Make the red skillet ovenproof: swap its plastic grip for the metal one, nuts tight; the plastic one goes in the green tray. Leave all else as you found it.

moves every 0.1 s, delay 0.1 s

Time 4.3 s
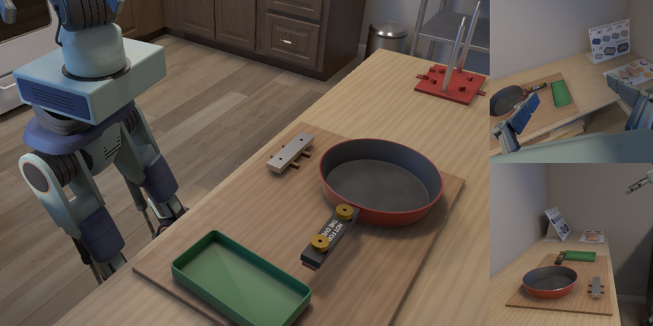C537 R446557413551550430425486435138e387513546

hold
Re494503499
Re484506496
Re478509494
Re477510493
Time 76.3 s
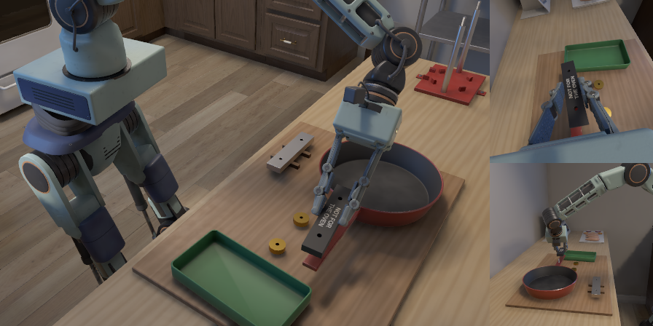C537 R539630396465573441411493545033e497535475

R469501488515471494500
R468501487511470493500
R467500486507469492500
R467500486502468491500
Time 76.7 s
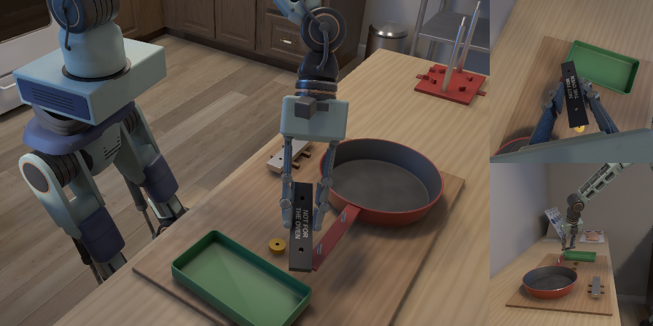C537 R526629390496587451400496501033e474514467

R467500486496468491500
R468500486491469491500
R470500487487471491500e480494495
R472502489485473491500e496501493
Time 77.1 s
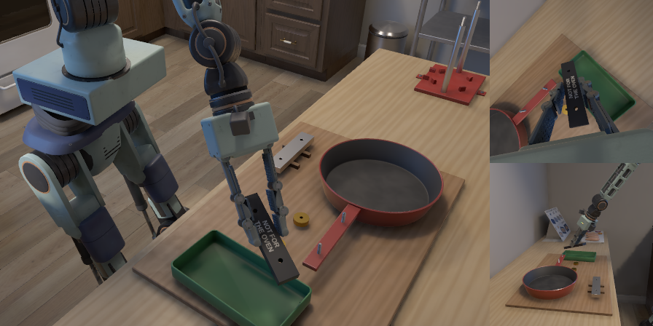C537 R511629384531583454411508454033e453505462

R477507490482476492500e508511485
R483511493482481493500
R492507495488490496500
hold
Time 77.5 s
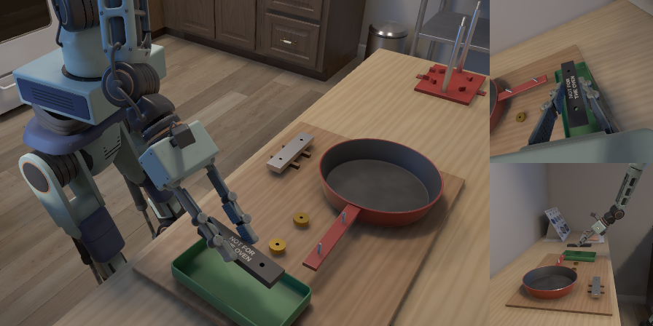C537 R500632379559564451435501424033e455510454

R501499500499500500500
hold
hold
R502515501
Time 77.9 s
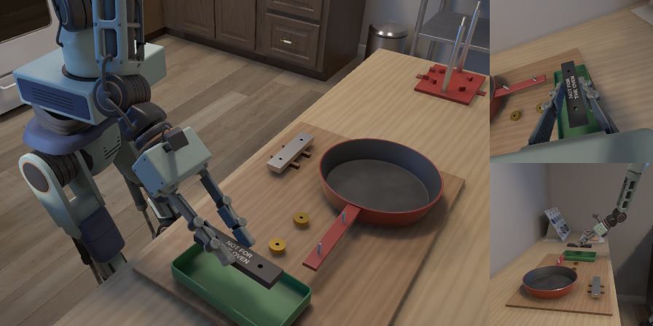C537 R500632379560563450436500423033e455510454

R504530502501500500500
R504536501
R501531500
R499522501
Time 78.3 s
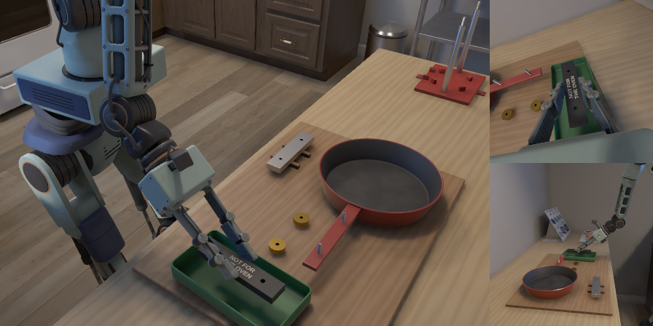C537 R502644380560563451436501423033e463520447

R500515500500500501511
R500507500
hold
hold
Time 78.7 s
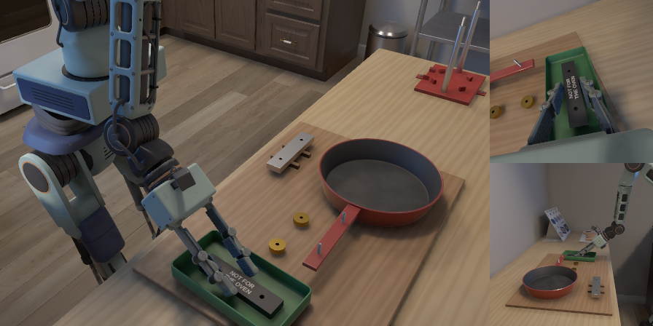C537 R501650380559563450436500423044e465523445

hold
hold
R500486500
R501470501501498501512
R502461505502492505500
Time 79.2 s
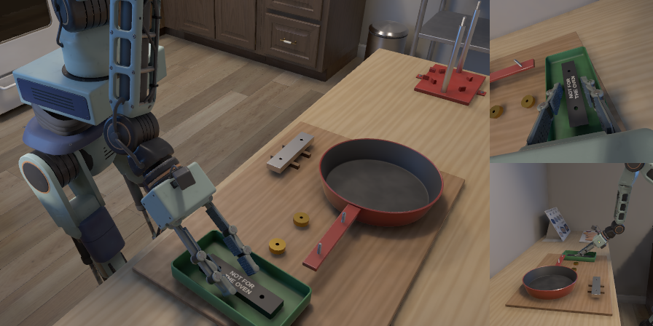C537 R502648380559563450436500423044e464521446

R502460508503485509500
R506468520503480511500
R513479538503476512500
R518490550503474511500
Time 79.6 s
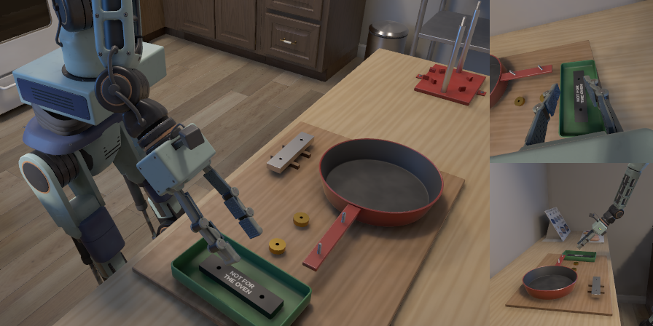C537 R503632385560572465453497412056e452508456

R520498555503473510500
R520501556504472507500
R521502558505470505500
R520502557506471503500
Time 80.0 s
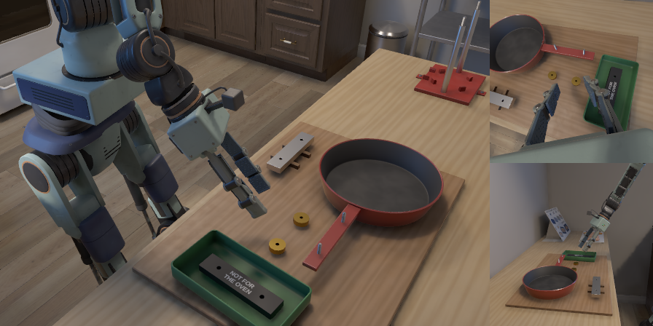C537 R512629411558582495497497400056e452503465

R521502559506470501500
R520500557506471498500
R520500556506471495500
R520501556507472493500
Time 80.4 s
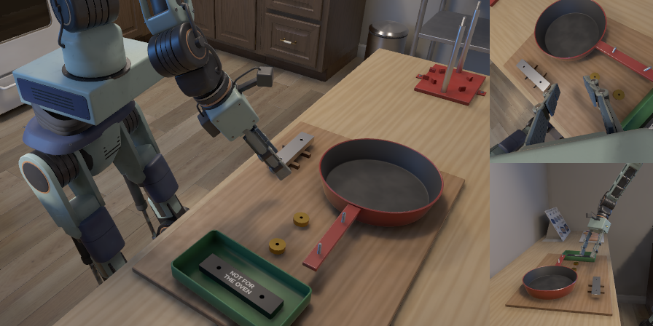C537 R519629433553582523535503407056e455504466

R520501557507472491500
R518504552507475490500
R516509544506479490500
R512516532505484491500
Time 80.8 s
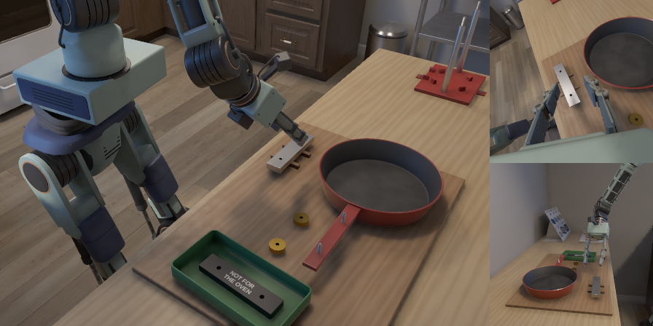C537 R527630457547572551570505429056e461509462

R506521519504490494500
R503517508502495496500
hold
hold
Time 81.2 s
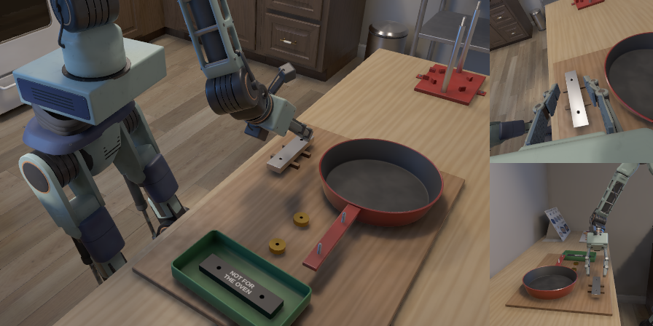C537 R531637467544564563582501443056e468517454

hold
hold
R499511500501500501500
R498521501
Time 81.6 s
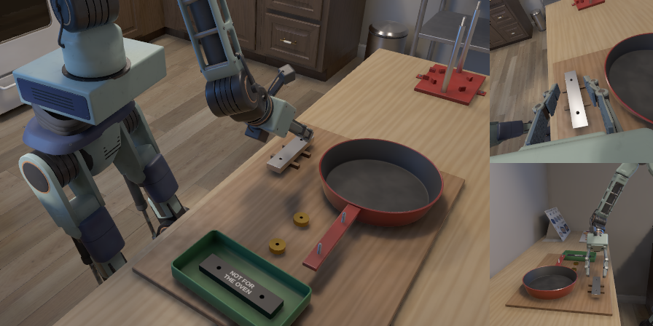C537 R531637467544564563582500443056e468517454

R499522500
R500517500500501501500
R500513500
R500509500
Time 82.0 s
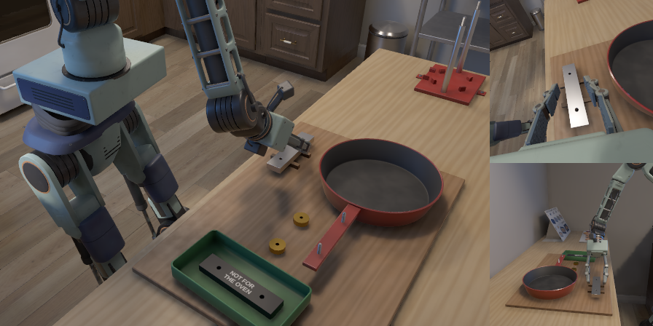C537 R530646467543564564581502442056e471523450

hold
R500501500
R500500500500500500468
hold
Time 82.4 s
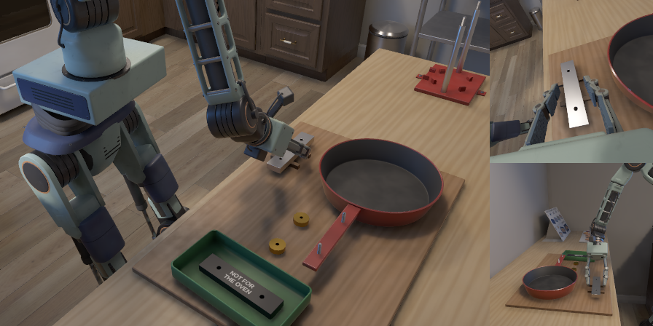C537 R530648467543564564581502442056e472524449

hold
hold
hold
hold
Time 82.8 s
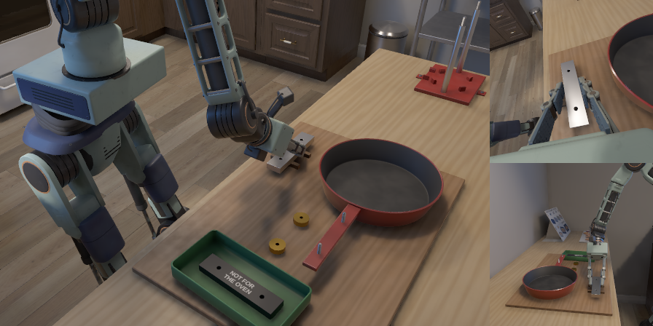C537 R530648467543564564581502442034e472524449

hold
hold
hold
hold
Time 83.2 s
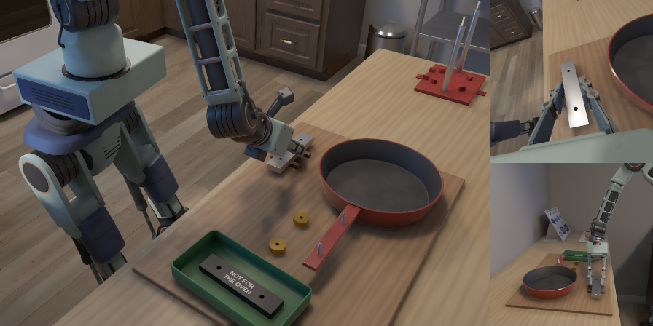C537 R530648467543564564581503442033e472524449

R500487500499504506500
R500475500499509513500
R500472500499517521500
R500475499498525529500
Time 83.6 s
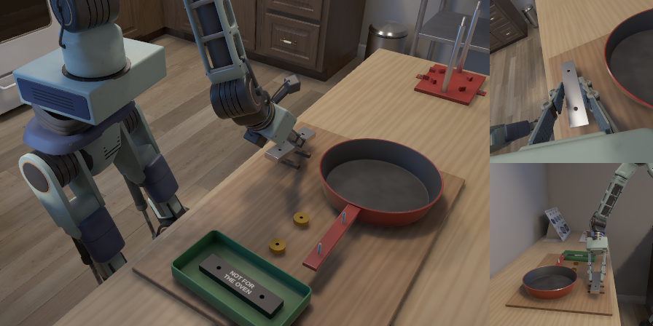C537 R530640467539573557570516431033e470515460

R500478497497530531500
R502479495495532529500
R503481491494532526500
R504484485492536525500
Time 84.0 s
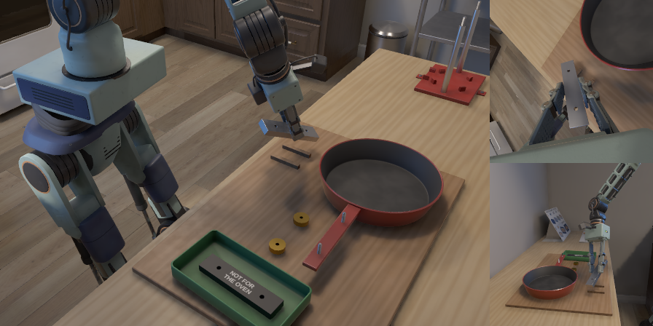C537 R530631464524590535521531407033e468505481

R505489481490538524500
R507493478488540522500
R507497476485543520500
R507500475482544516500e532521540
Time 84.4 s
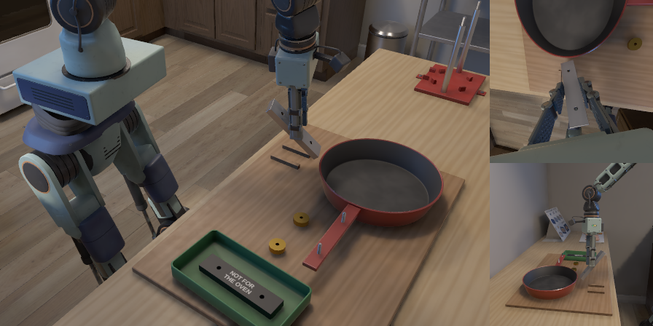C537 R533628457507599512464514408033e472506491

R507501474479545514500e543535554
R508500474477544510500e547551563
R509499475474544507500e543559557
R507498476472542504500
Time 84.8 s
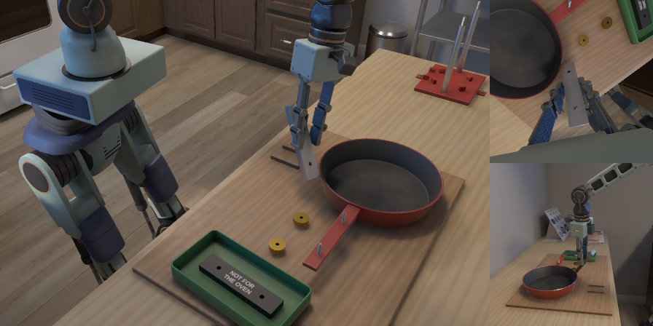C537 R536628445486597482414479453033e489520513

R506499475470540501500
R507500475467539498500
R507500476466536495500
R507500476465533492500
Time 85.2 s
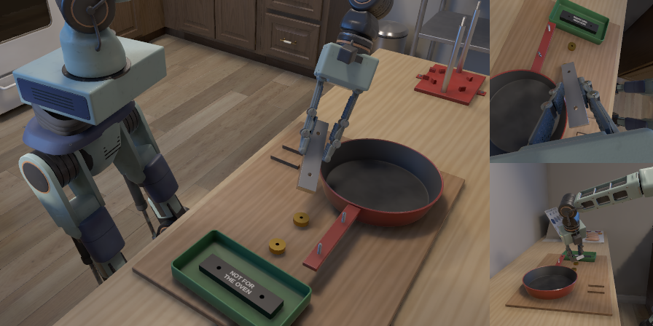C537 R539627434466582454406474522033e502547528

R505500479468528491500
R503500487480516494500
hold
R499499499499500499500
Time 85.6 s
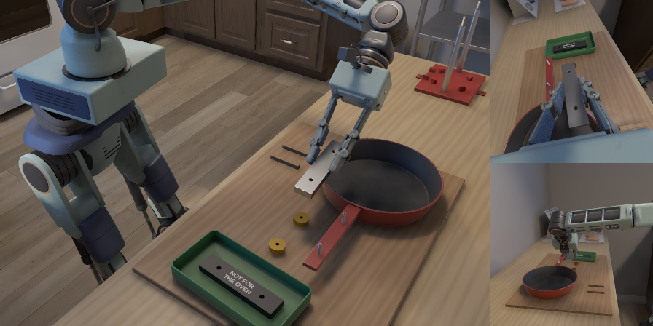C537 R541627427455565439418497557033e508571529

hold
R500500497
R500500483499501501500e505510487
R500502467497501501500e509526478
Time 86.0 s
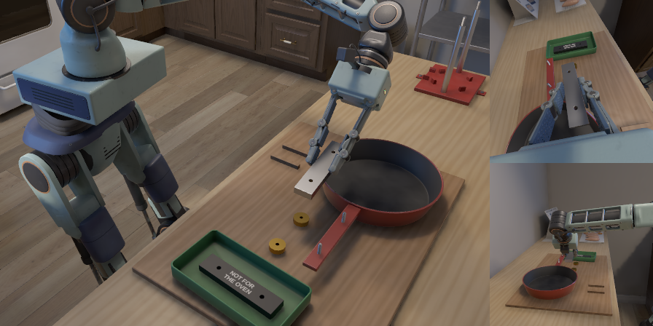C537 R541627424455564438418498557033e509573527

R501504455496501501500e510526468
R502504451496500502500e508520463
R501505455496500501500e507514463
R501506463496500501500e503516470
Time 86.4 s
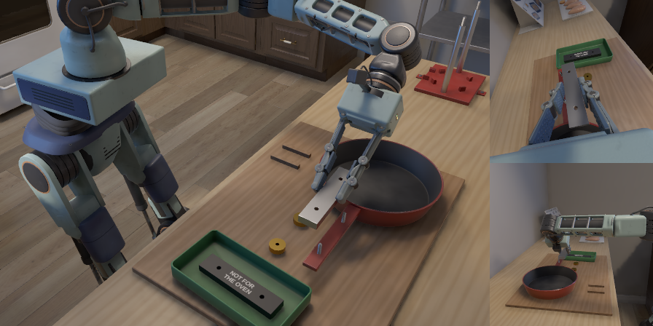C537 R542629406453561436419499559033e512581515

R501509476e501519480
R501510489498499500500
R500506496
hold
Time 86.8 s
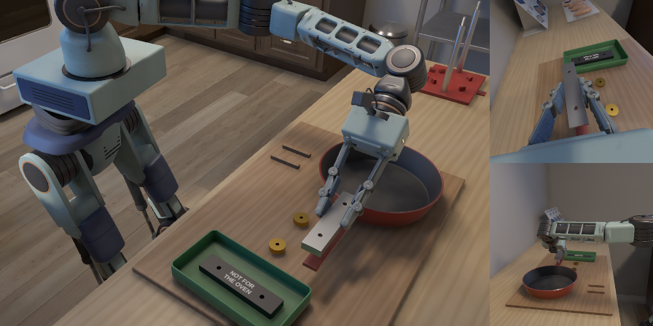C537 R542633397453558434419501558033e513588506

hold
hold
R500500501501500500500
R500500501502500499500
